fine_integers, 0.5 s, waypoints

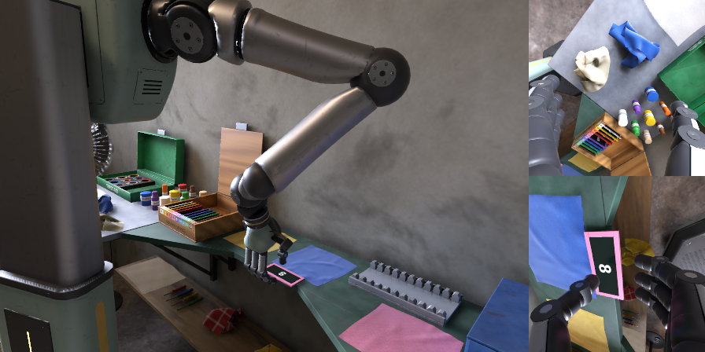R 184 -364 34, 34 -17 -93, -83 41 -38, 42, tips 0 -31 145, 23 29 147, 0 29 147, -23 29 147. L 368 372 303, -1 0 -100, 97 25 -1, 126, tips 0 76 145, 23 -74 147, 0 -74 147, -23 -74 147. Base. Camera -544 -585 454, 92 32 -24, 33 -94 2
18413,-36449,3446,-15255,24694,-4867,4213,0,-3062,14526,2303,2885,14659,0,2921,14655,-2303,2926,14655,36762,37174,30320,-19151,-24824,68,12610,0,7575,14486,2303,-7409,14653,0,-7409,14653,-2303,-7409,14653,0,0,0

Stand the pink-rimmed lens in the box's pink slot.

17322,-36415,1602,-12808,20902,-10656,4165,0,-3051,14529,2303,2860,14657,0,2922,14654,-2303,2927,14655,36752,37209,30291,-19149,-24821,55,12610,0,7576,14485,2303,-7410,14652,0,-7410,14652,-2303,-7410,14652,3,-18,-3
